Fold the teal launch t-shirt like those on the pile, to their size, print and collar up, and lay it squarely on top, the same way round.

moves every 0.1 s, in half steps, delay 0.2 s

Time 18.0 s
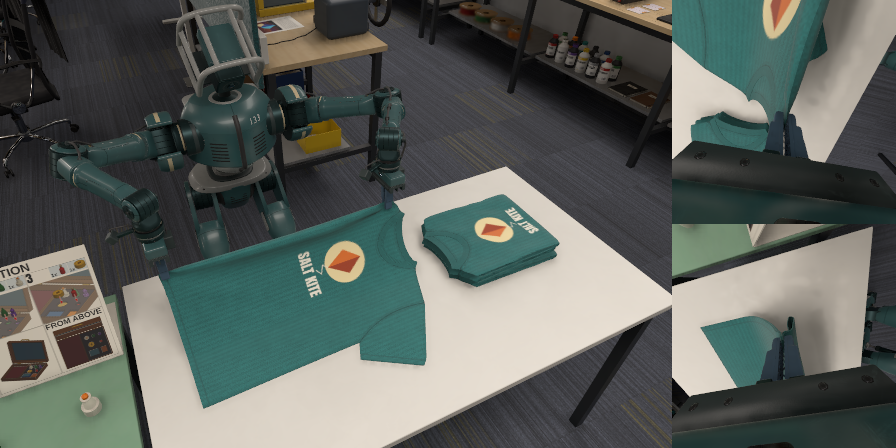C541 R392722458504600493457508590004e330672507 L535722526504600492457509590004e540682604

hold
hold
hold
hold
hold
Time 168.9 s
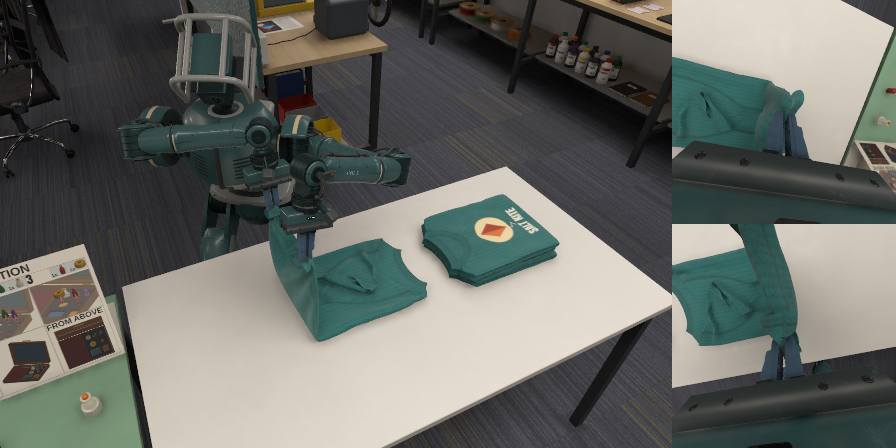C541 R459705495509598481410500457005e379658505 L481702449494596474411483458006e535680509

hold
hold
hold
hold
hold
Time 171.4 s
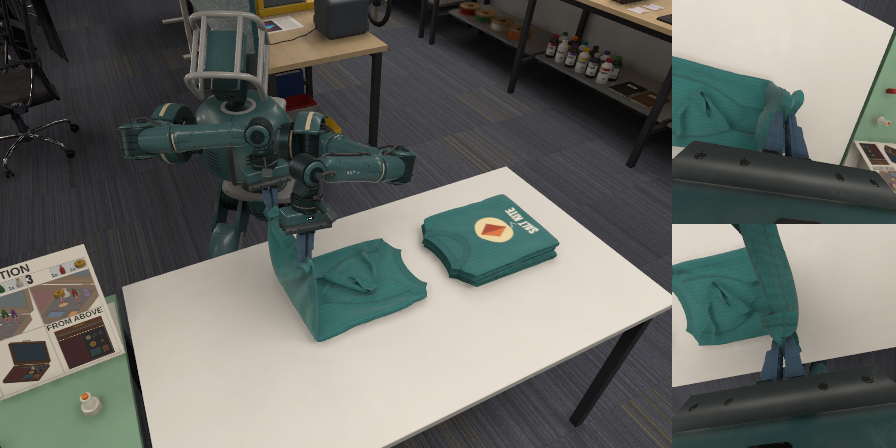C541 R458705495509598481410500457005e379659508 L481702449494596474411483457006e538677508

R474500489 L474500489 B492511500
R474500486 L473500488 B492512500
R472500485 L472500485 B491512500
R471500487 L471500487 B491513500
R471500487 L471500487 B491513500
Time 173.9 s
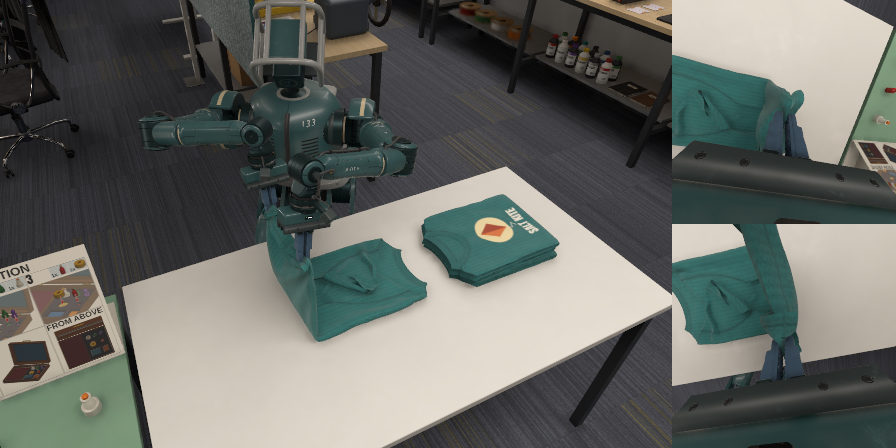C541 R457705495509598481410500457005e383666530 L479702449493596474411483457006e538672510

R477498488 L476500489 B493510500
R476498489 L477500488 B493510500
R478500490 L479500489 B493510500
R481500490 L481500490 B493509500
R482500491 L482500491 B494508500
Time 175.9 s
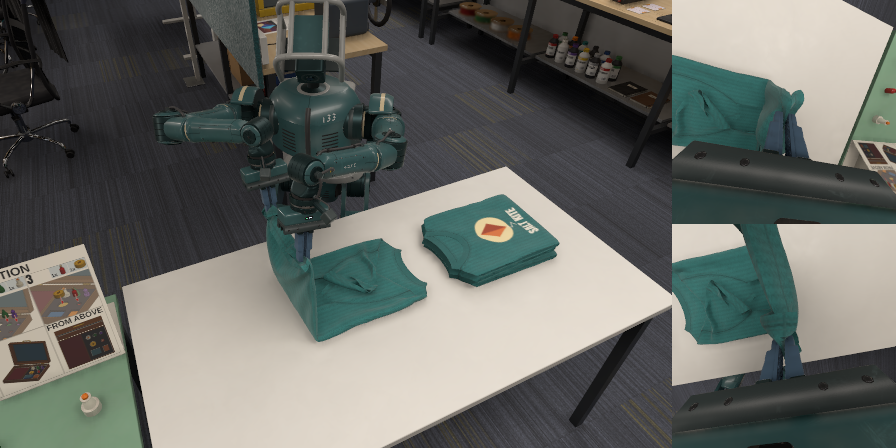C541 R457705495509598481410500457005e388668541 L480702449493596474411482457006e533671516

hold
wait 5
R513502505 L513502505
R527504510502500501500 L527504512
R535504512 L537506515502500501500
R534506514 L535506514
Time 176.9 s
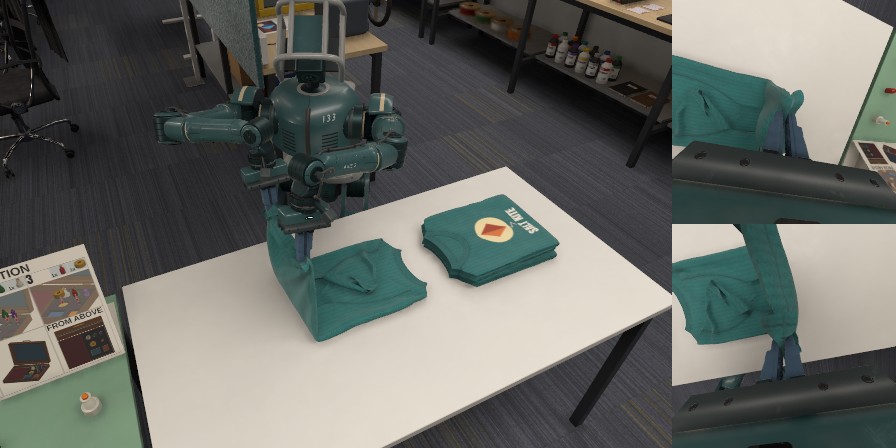C541 R459705496509598481410500457005e389668540 L481702450494596474411483457006e537672515

R535508514502502501500 L535508514502502501500
R535510514 L536510517
R537514515502500501500 L539516516503500499500
R534518516 L539520516
R534522516503500499500 L536526517504500500500
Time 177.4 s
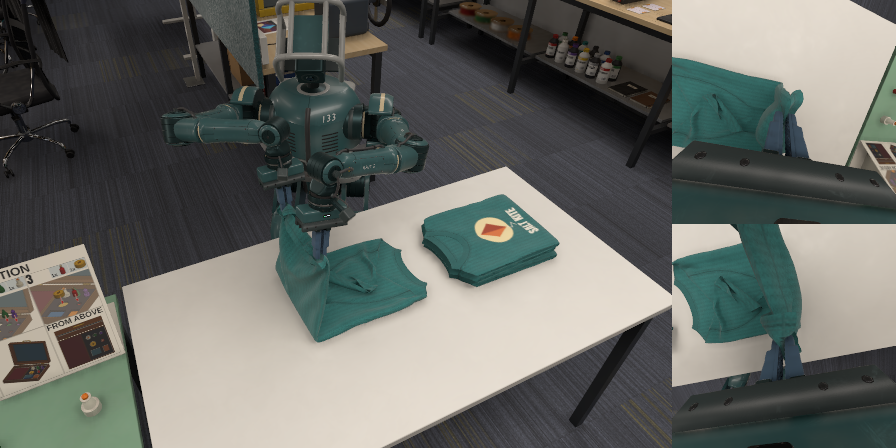C541 R468707500508598483410500457005e396667537 L491704454493596475411482458006e550674516

R536526517 L538530518
R537532515502500501500 L539534516503500499500
R535536514502500501500 L537538515503500499500e543516509
R534540516502500501500 L536542517503500499500e542516511
R534542516502500501500 L536546517503500499500e542522511
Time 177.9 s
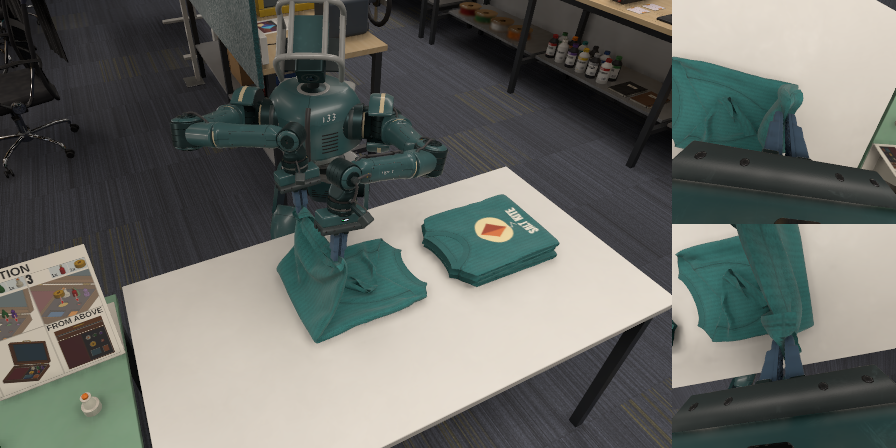C541 R478714504507598484410500457005e403670533 L501712459493597477411484457006e563679518

R534544516502500501500 L537548515503500499500e541524513
R534546516 L537546515504500500500e538524514
R536546517502500501500 L536548517e539522516
R535542514502500501500 L536546517
R536542517 L538544518503500499500
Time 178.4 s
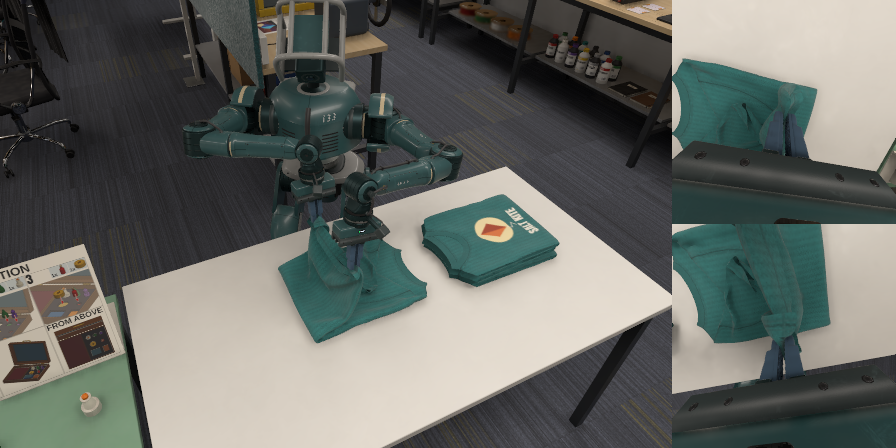C541 R487726509506599486410500457005e411674530 L511725463494598480411485457006e574685522

R534540516503500499500 L536540517
R534538516 L536540517503502499500
R534538516502500501500 L536540517
R534536516 L536540517503500499500
R534536514 L534536516
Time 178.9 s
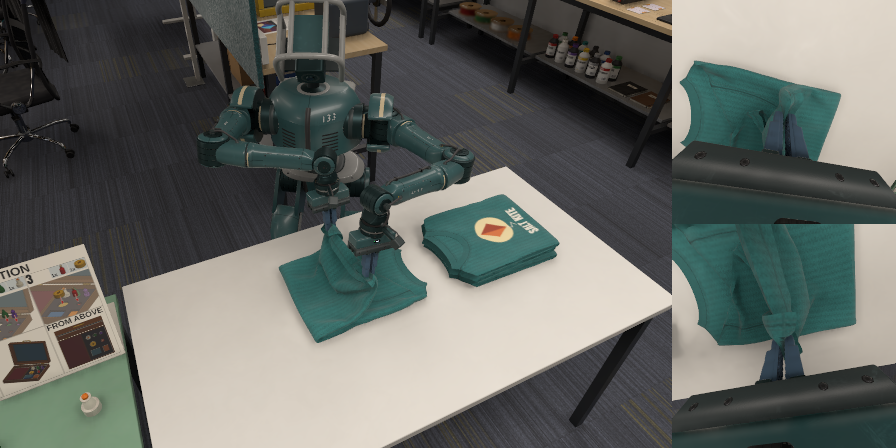C541 R497738513506599488410500457005e420679528 L521737468494598482410487458006e583691527

R531534514502500501500 L533536515503500499500
R531534514 L531536514503500499500
R529532513 L531534514503500499500
R527530512 L529532513
R526528511503500499500 L527530512503500499500
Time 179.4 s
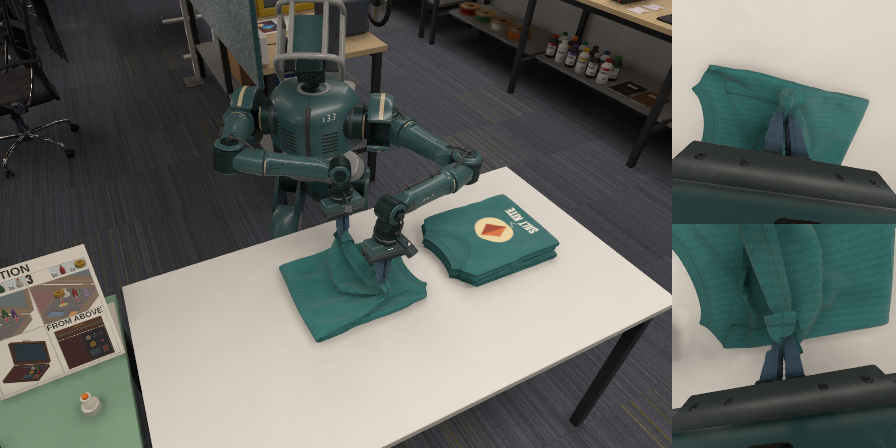C541 R506747517505599489410500457005e429684527 L530747472495599484410488457006e590695532

R524528511 L526528511
R522524510 L524526511
R520520509 L520524509
R512512507 L513514505
hold
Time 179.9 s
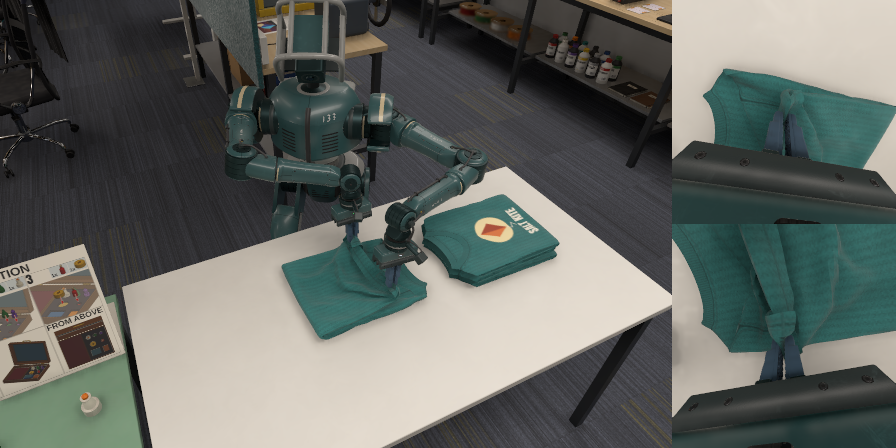C541 R512754520505599490410500457005e436688528 L537754476495599485410489457006e594698537

hold
R498500499
hold
hold
R505506503 L505506503501500498500
R511512506 L511512506
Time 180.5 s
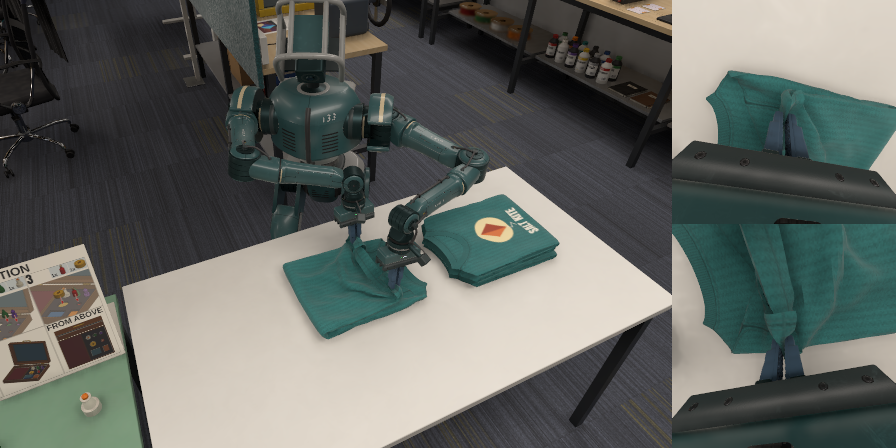C541 R513756521505599490410500457005e436689528 L538756476495599485410489457006e594698537

R517518507499500502500 L516516509504500497500
R519520508 L519518508
R518520509 L519520508501500498500
R516518509 L518518509501500498500
R516516509 L516516509502498496500e504496505
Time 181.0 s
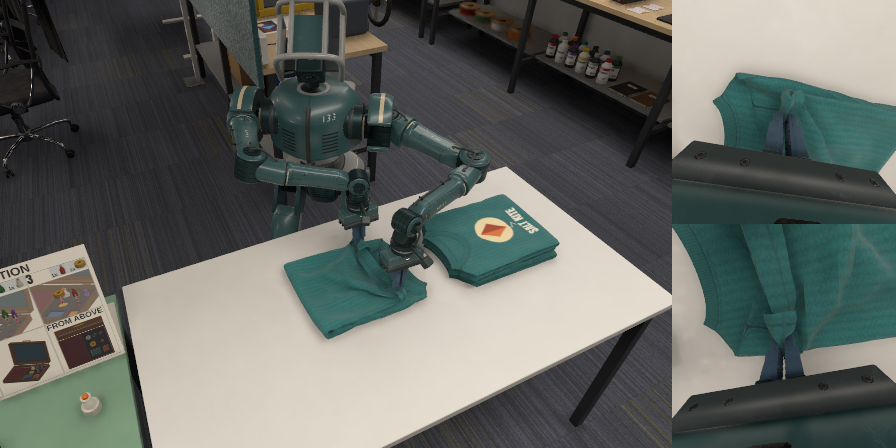C541 R517760522504599490410500457005e441691529 L542760478497599487410491457006e596699539

R515514506 L513514505
R510510503 L508508502
hold
hold
hold
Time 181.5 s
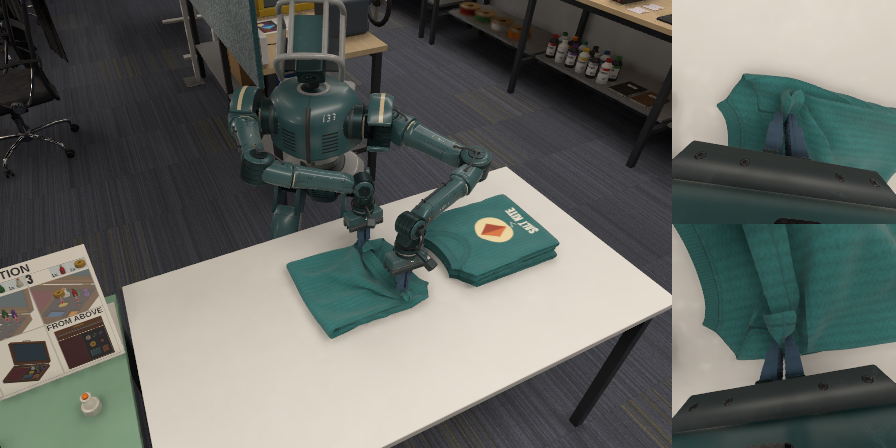C541 R520763524504599490410500457005e444693529 L545763479498599488410493457006e597699541

R500500500502500501500
R500498500502500501510 L500500500500502500510
R499498502500500500507 L500502500498502499506
R502498501501500498511 L502502501499500497510
R505500503502500496500 L505502503502500496500
R507500504502500496510 L507500504502500496507
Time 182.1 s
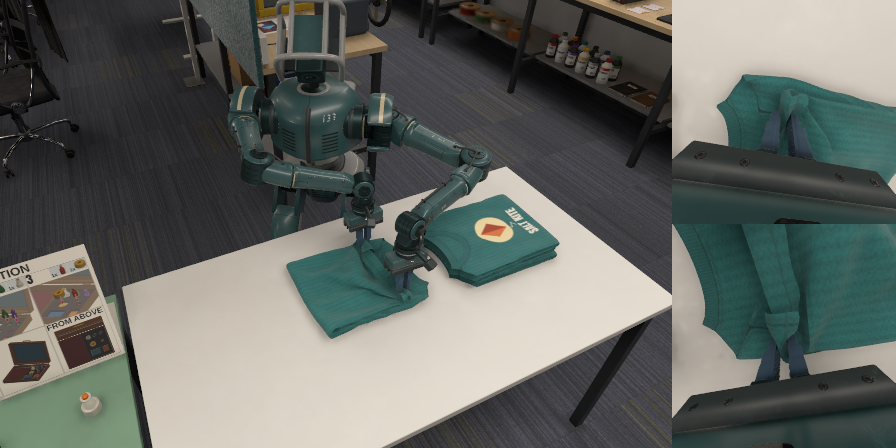C541 R520763524504599491410500457014e444693529 L545763479499599488410494457017e597699541

R507500504502500496500 L509500505502500496500
R511500506503500495505 L511498506503500495505
R515500506504500493500 L513498505504500493500
R517498507504500493506 L515498506504500493506
R516498509505500491500 L517498507503500490500
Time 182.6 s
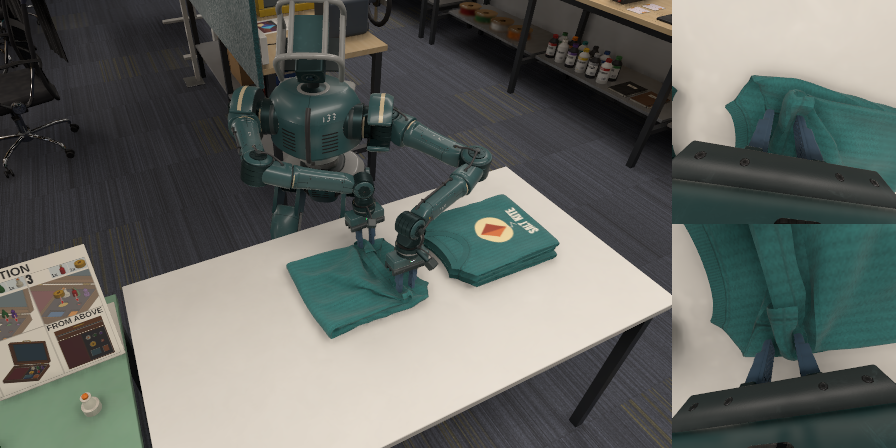C541 R523763525509599493410505457029e444694529 L548763481503599490410499457029e597698541

R516498509505500491505 L518498509503500490505
R517500507505500491500 L516498509505500491500
R517494507 L514494508
R512484507 L511486506
R509478505499500497504 L509480505501500498504
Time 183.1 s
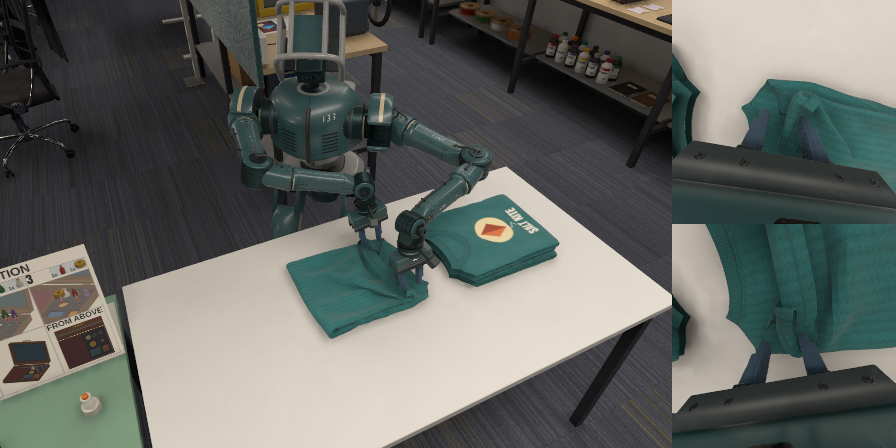C541 R527762527516599497411513457040e444696529 L552762483511599493410507457040e598698541

R507478504 L509478505
R504474500499502502500 L504474502499500502500
R498468499 L497468496498500504500
R491464495497500505500 L491464495497500505500
R488464493497500505500 L488464496497500505500
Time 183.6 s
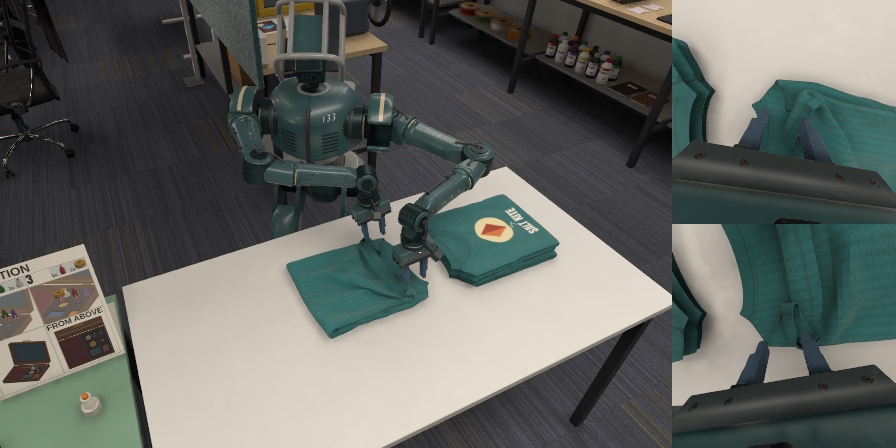C541 R529755528516599497410513458044e445692530 L553755483510599493410506457044e599696543

R491464495498500508500 L489462494497500505500
R491464495498500508500 L489464494499500506500
R493472496 L491472495
R495488497 L496486498499500502500
hold
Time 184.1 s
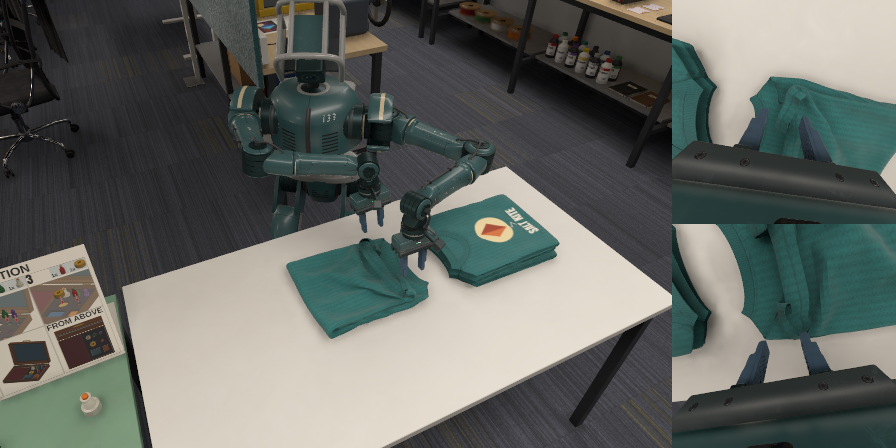C541 R526746527510599494410507458044e445686530 L551746482505599491410501457044e599694542

hold
hold
hold
R484498491 L484500491
R467498485 L466500484501500498500
R457498479501500498500 L453500477
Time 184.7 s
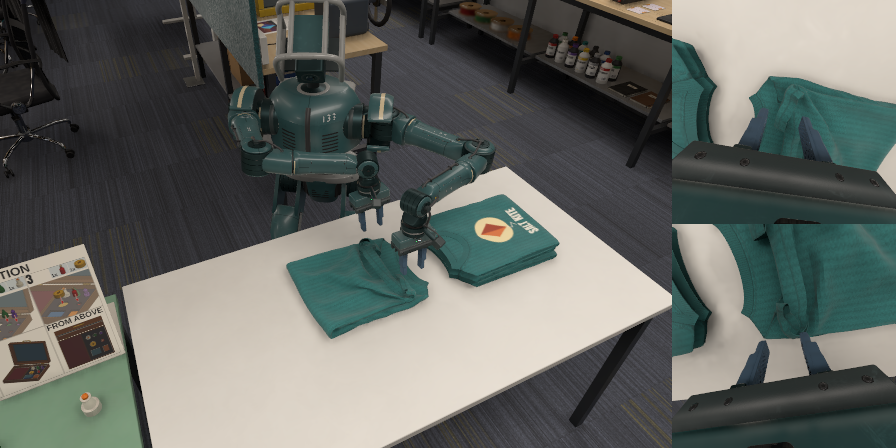C541 R525745526510599494410507457044e444686530 L549746481505599491410500457044e598694542

R453500477503498499500 L451498476499500497500
R450500475 L450498475499500497500
R445498475503500499500 L444498472500500496500
R442498473503500499500 L441500471
R443500471504500500500 L439500470499500497500
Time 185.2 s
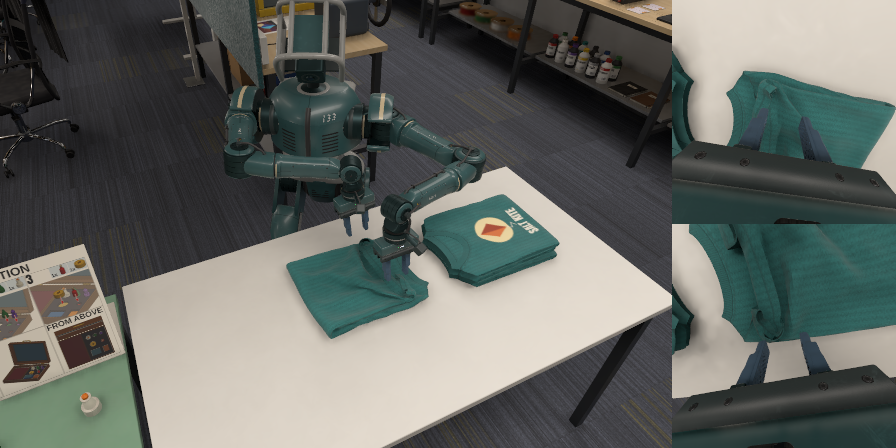C541 R512745519511599496410508457044e431686527 L536745475508599491410503457044e587694530

R441500471 L438500471499500497500
R438500471503500499500 L436500470500500496500
R436500470503500499500 L436500468
R437502469503500499500e470502502 L436500468500500496500e428482468
R434504467504500500500e445498509 L434504467e422482472
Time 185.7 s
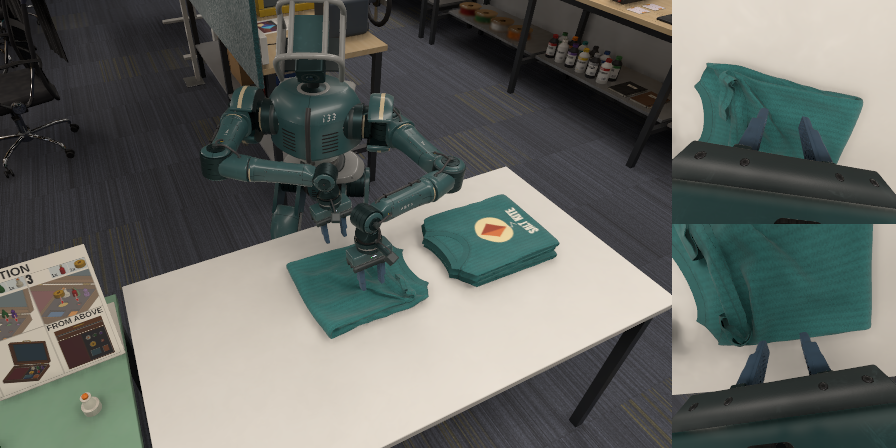C541 R495745511512599499410510457044e415688527 L519745466511599492410506457044e571694520

R429508467504500497500 L429506464502500496500
R431514468504498497500 L429514467502500496500
R436520470 L433520468
R448522474504500500500 L444522472499500497500
R459526480 L456524476500500496500
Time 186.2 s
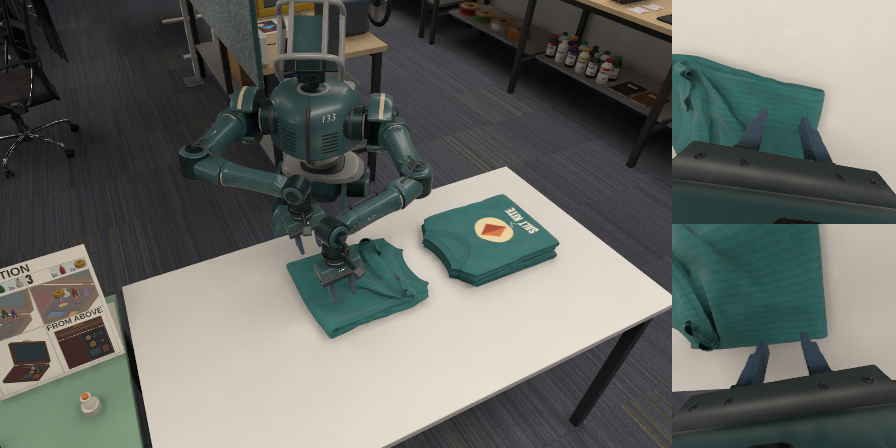C541 R477748502513599502411513457044e401689530 L500748457514599494410510457044e547693513

R470530484503500499500 L468532483502502496500
R479536489502500501500 L479538489
R486542492502500501500 L486542492499500497500
R491542495502500501500 L491544495
R494528499 L494528499
